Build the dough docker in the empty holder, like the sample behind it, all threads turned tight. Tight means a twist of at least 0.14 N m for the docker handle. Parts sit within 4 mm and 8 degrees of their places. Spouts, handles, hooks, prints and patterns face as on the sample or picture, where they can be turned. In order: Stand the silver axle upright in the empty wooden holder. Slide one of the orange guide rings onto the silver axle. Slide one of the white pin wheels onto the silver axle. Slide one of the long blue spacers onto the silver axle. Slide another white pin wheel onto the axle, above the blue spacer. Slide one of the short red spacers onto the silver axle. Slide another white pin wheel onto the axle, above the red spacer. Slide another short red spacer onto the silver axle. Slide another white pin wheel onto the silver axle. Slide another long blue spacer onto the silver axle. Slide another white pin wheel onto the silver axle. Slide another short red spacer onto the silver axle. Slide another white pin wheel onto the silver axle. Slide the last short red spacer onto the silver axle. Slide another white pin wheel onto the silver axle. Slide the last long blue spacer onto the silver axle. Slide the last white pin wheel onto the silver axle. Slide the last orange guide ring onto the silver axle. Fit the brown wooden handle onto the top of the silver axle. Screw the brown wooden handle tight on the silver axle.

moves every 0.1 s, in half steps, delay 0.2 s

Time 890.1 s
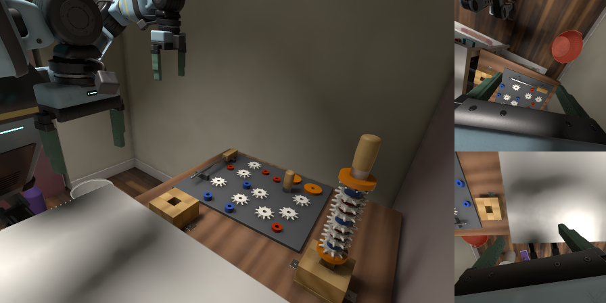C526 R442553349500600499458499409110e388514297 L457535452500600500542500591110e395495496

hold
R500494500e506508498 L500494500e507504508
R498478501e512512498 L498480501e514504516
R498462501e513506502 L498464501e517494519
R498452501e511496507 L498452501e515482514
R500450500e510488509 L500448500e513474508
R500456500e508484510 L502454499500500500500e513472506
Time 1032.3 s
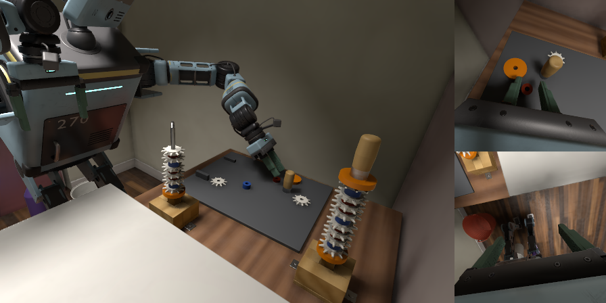C526 R405552385500600499443499418110e367511320 L550601428561571464449500414036e502539520

L503526503e500506500
L503522501e502504493
L500514500
L500508500
hold
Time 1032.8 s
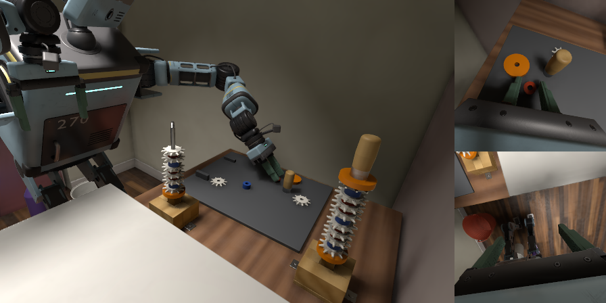C526 R405552385500600499443499418110e367511320 L551605428561571464449500414036e502540519

hold
L500500500500500500464
hold
hold
hold
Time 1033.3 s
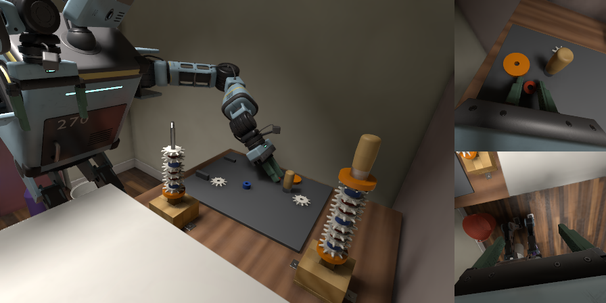C526 R405552385500600499443499418110e367512320 L551606428561571464449500414024e502541519

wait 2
L498486501500504500500
L497466499500508500500
L486438490500516500500
L471420478500524500500e493458522
L452416466500528500500e495456510
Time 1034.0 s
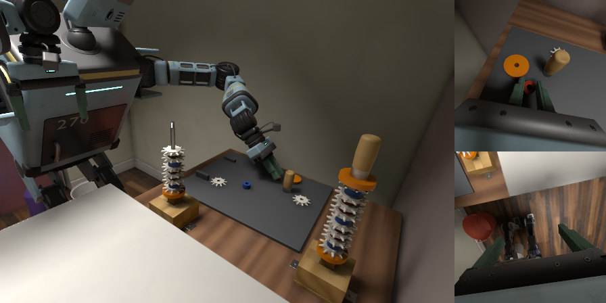C526 R405552385500600499443499418110e367512320 L550603428560571463447500415023e502540521

L435422455500530500500e497462503
L426430452500528500500e497468497
L425428450500528500500e498462488
L423432449500528500500e499462484
L425430448500528500500
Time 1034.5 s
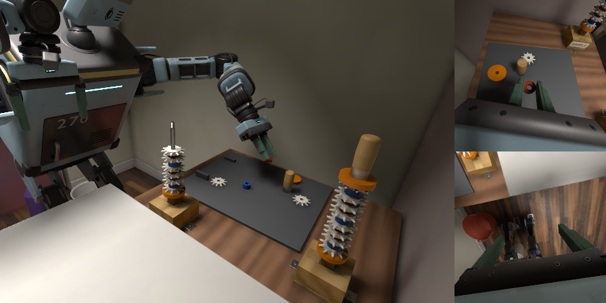C526 R405552385500600499443499418110e367511320 L537582419549570449428500431023e500529523

L425430448500530500500
L425430450501530502500
L423430450499528503500
L423430450498528501500e494460466
L423430450500528500500
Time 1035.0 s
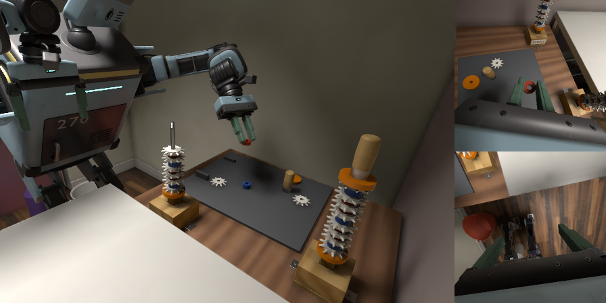C526 R405552385500600499443499418110e367511320 L516564406534571438412500452023e500520517

L425430450500528500500
L423434449500528500500
L420440447500530500500e492468452
L415454445500530500500e492472446
L413470444498528501500e492482441
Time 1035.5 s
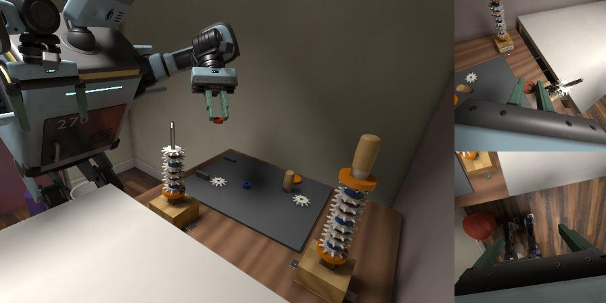C526 R405552385500600499443499418110e367512320 L495545393517571431403500476023e498510506

L423488449498524501500e494490445
L440502462500518500500
L467510478500510500500
L487514492
L497512499
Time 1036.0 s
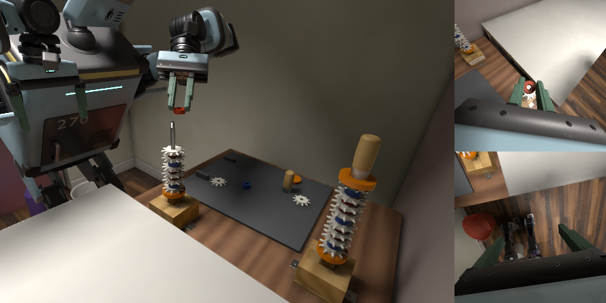C526 R405552385500600499443499418110e367511320 L474538379500571430400500500023e496506492

L500510500
L500506500500502500500
hold
hold
hold
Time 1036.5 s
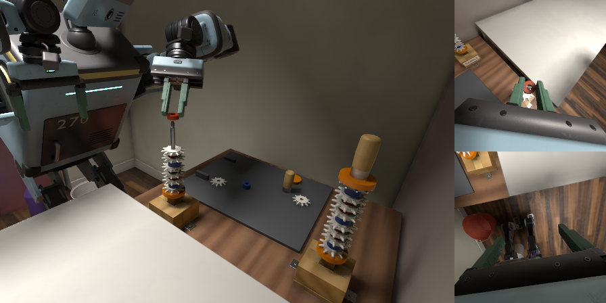C526 R405552385500600499443499418110e367511320 L472541378499571429400500502023e496507491

hold
L501504497
L501508496
L499514496
L499516498
L499518498
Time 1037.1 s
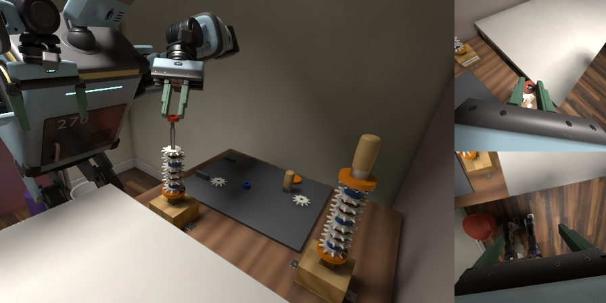C526 R405552385500600499443499418110e367511320 L472542378498571429400500502023e497507490

L500522500
L498532501
L500540500
L500548500
L500550500e506516498
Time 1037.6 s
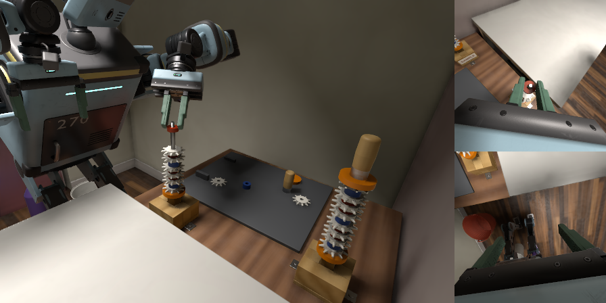C526 R405552385500600499443499418110e367511320 L472548378498571429400500502023e498510490

L502540499
L500524500500500500513
hold
L500502500
L500500500
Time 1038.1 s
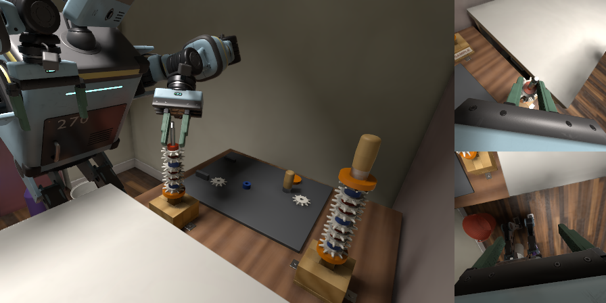C526 R405552385500600499443499418110e367511320 L472558377498571429400500502029e499514489

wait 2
L501496515
L502492531500498500500
L506490559500494500500
L511494579500490500510
L524514576500480500500e500500572
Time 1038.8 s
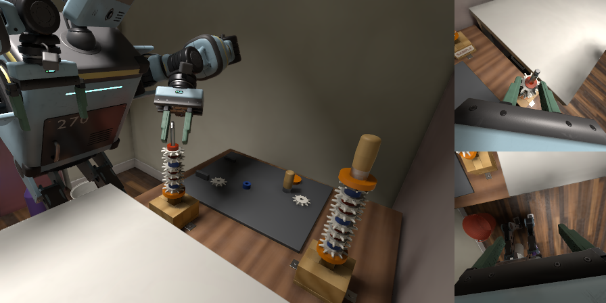C526 R405552385500600499443499418110e367511320 L472558381499571429400500502036e499514492

L536538561500470500500
L542552549502464499500
L542554542500462500500
L542552541500462500500
L542554542500462500500
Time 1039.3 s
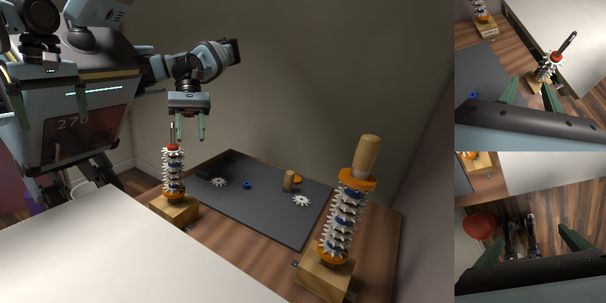C526 R405552385500600499443499418110e367512320 L481565399516571431403500477046e500516508

L544552542500462500500e505528513
L542552542501464502500e501522510
L542552542502464499500
L540554541502462499500
L536556536500462500500
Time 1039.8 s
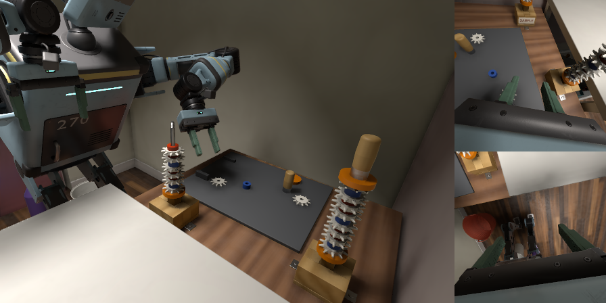C526 R405552385500600499443499418110e367512320 L491578409536570439414499448046e502524512

L530562530500462500500
L522562522500464500500e507536472
L513558514502468499500e506532464
Re504506499 L506544506502478499500e505524466
L501528504500488500500e501518478
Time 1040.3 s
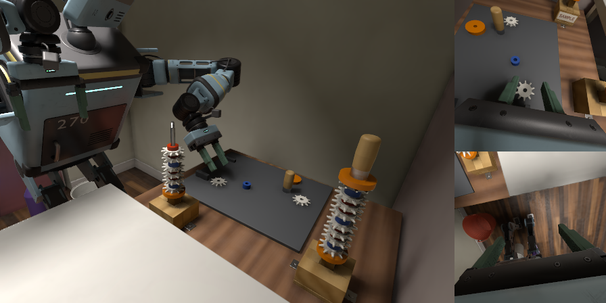C526 R405552385500600499443499418110e367511320 L501595418556571457440499420046e503534510

L503512501500494500500
L500506500500496500500
hold
hold
L500500500
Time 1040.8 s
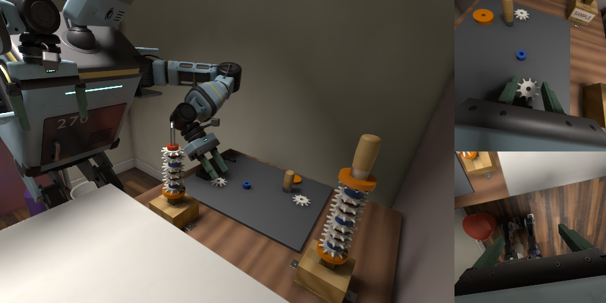C526 R405552385500600499444499417110e367512320 L501600419560571463447500415046e504539505

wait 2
L502512499
L504524499500498500500
L502526499
L502522499
L503514501
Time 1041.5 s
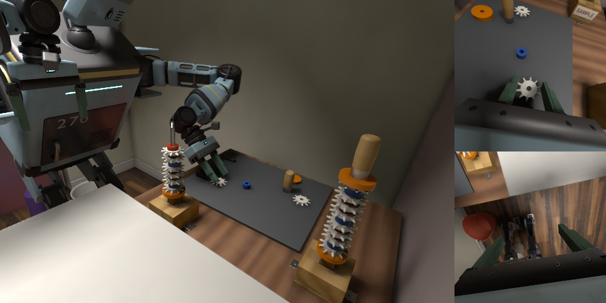C526 R405552385500600499443499418110e367512320 L502604419560571463448500415046e504540504

L500508500
hold
L500502500
L500500500500500500460
L500500500500500500460
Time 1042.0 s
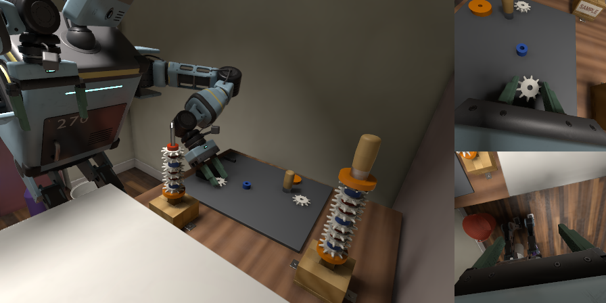C526 R405552385500600499443499418110e367512320 L502606419560571463448500415046e504543503

L500502500500500500460
hold
hold
hold
L500490500501504502500e500488506
L499472498501510502500e501472515
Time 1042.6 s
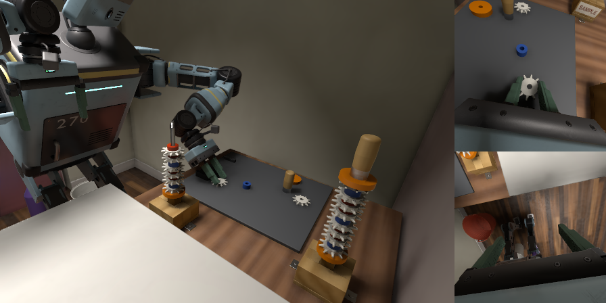C526 R405552385500600499443499418110e367512320 L502606419561570463448500415032e504543503

L497438492500520500500e497458529
L488414485500528500500e495448535
L482400472500532500500e494440525
L474404462500534500500e492442513
L470400457498536501500e488436508
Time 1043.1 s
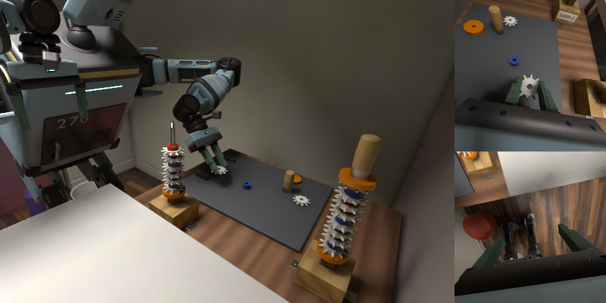C526 R405553385500600499443499418110e367512320 L500592417553571454435500424032e503534509

L468402456500536500500
L470400456500536500500
L469400454500536500500
L470402456498536501500e487454494
L468404456498536501500e487456486
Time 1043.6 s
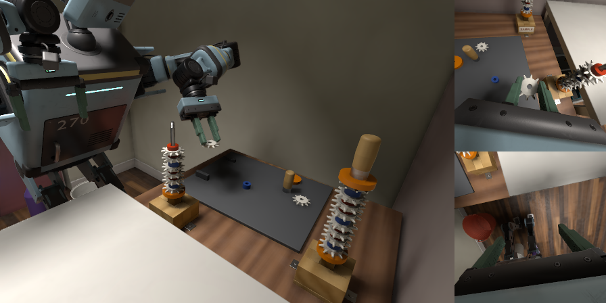C526 R405552385500600499443499418110e367512320 L492565405536571439414500449032e501519510

L466406452500536500500e488460479
L463416447500536500500e491468467
L454436435500538500500
L449460427500536500500
L453486432500530500500
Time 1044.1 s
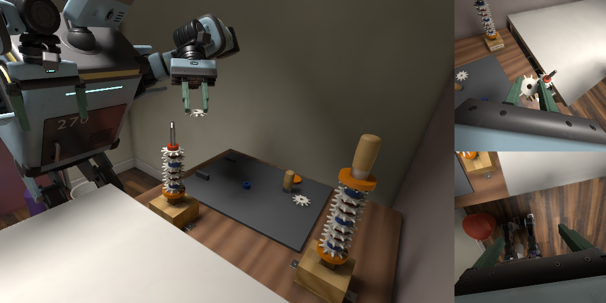C526 R405552385500600499443499418110e367512320 L482541392514571431402500481032e497508505

L462500446498522501500
L479512469498512501500
L492514488
L499512498
L500508500500502500500
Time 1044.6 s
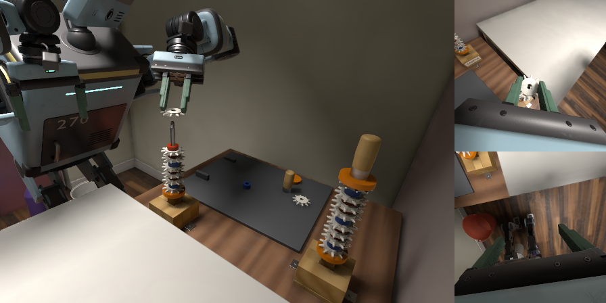C526 R405552385500600499443499418110e367512320 L473539378499571429400500501032e497508491

L500504500
hold
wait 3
L499504498
L497508497
L497514497e497494499
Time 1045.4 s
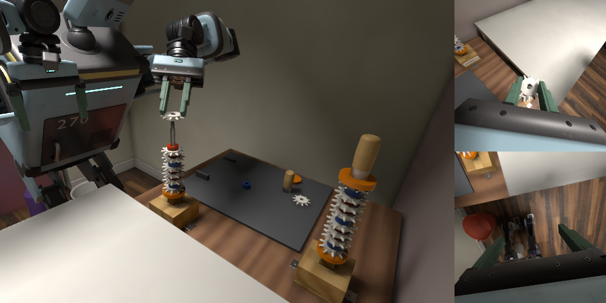C526 R405552385500600499443499418110e367512320 L472540378498571429400500502032e497509490

L499516498e500500500
L500516500e503506501
L500520500
L500526500500498500500
L500532500500496500500
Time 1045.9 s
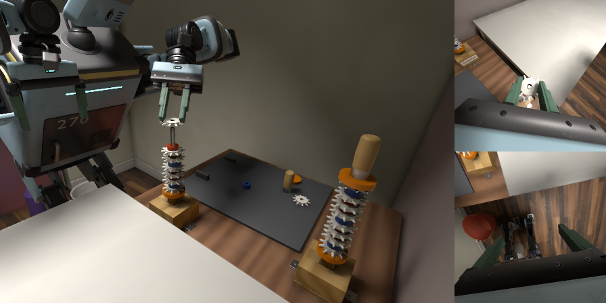C526 R405552385500600499443499418110e367512320 L472544378498571429400500502032e498510490

L500540500500494500500
L500546500500494500500
L500538500500496500500
L501524502500498500528
L500510500
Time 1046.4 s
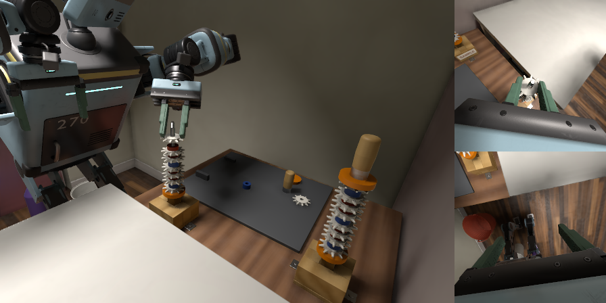C526 R405552385500600499443499418110e367512320 L472553378501571429400500499032e499513489

L500502500
hold
hold
hold
L501496515
L500492532e500490530
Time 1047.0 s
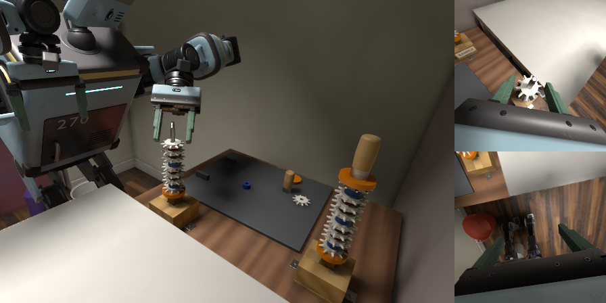C526 R405552385500600499443499418110e367512320 L472556378501571429400500498060e499515489

L505490557500498500500
L516494577500496500476
L543518574500492500500
L567544559500490500500e505534568
L582560546502488499500e503536558
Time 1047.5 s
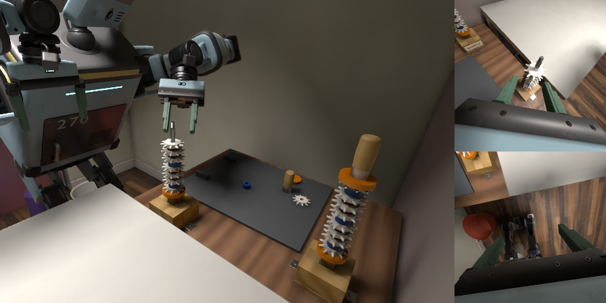C526 R405552385500600499443499418110e367512320 L475555391503570429400500495044e500514500

L583562539502488499500e502538548
L583562539500488500500e500540549
L583562539500486500500e499538545
L584562541500486500500e497536539
L583562539500488500500e496534537
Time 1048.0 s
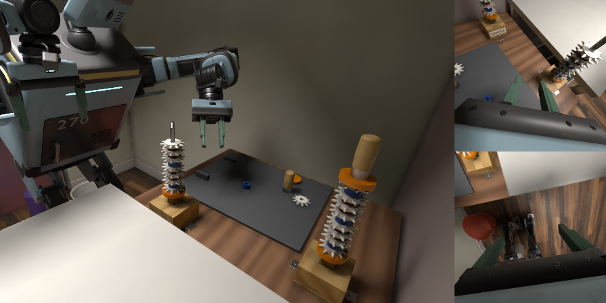C526 R405552385500600499443499418110e367512320 L497571403511571430401500484036e501524516

L583564539500488500500e495530529
L578566536500486500500
L563574529500486500500
L543578519500488500500
L523562511500490500500
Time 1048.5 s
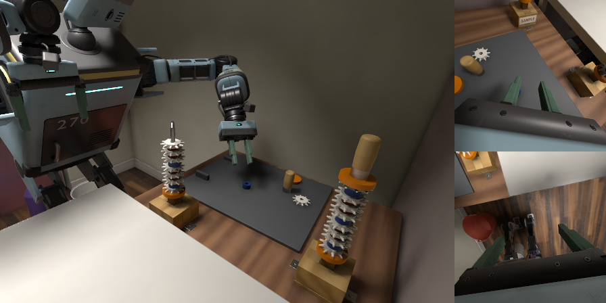C526 R405552385500600499443499418110e367512320 L517586412518571432403500474036e500533525

L508536504
L500516500
L500510500
L500504500500498500500
L500502500
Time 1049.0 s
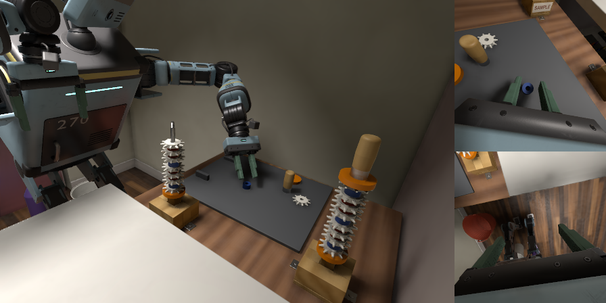C526 R405552385500600499443499418110e367512320 L522600415523571433405500467036e500540525

hold
hold
hold
L502512499
L504524499e502504493
L502528499
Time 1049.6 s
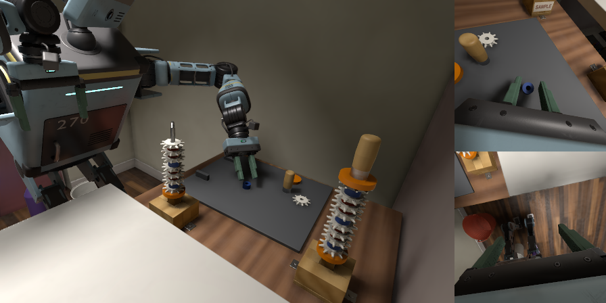C526 R405552385500600499443499418110e367512320 L522601415523571433406500467036e500541525

L500522500
L500516500
L500508500
hold
L501500502
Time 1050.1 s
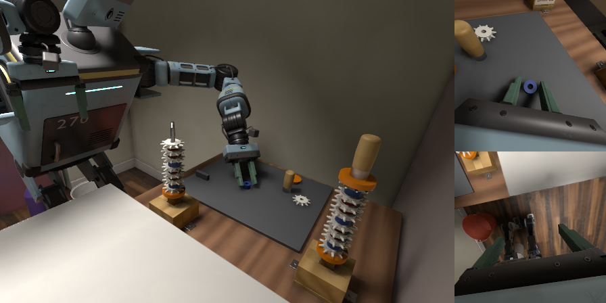C526 R405552385500600499443499418110e367512320 L523606414523571433406499467036e501543524

hold
L500500500500500500464
hold
hold
hold
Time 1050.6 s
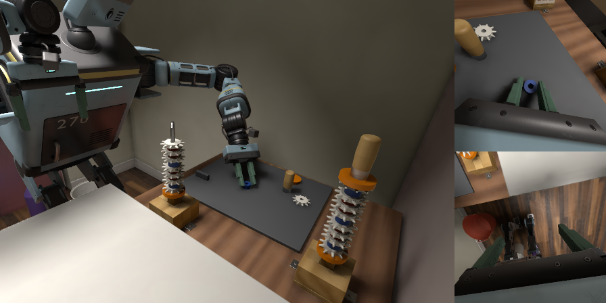C526 R405552385500600499443499418110e367512320 L523607414523571433406499467025e501543524

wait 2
L500486500500502500500
L499470498
L494444494500506500500
L483422489500510500500e499458503
L469412479502510499500e501454496
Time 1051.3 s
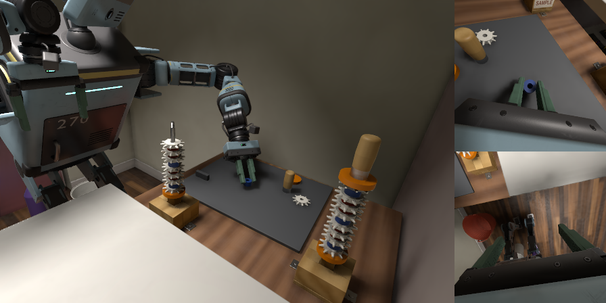C526 R405552385500600499443499418110e367512320 L523604414523571433405500467025e500541524

L457412468502510499500e502454489
L449414463500512500500
L449414463498512501500
L448416461500512500500
L448416461500510500500e500456470
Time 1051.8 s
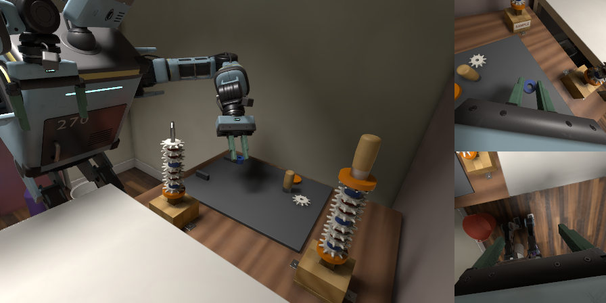C526 R405552385500600499443499418110e367512320 L513579407516571431403500477025e501530522

L446416462500510500500e498454465
L446416462500512500500e496454465
L448418461500512500500
L448416461500510500500
L446422460500510500500
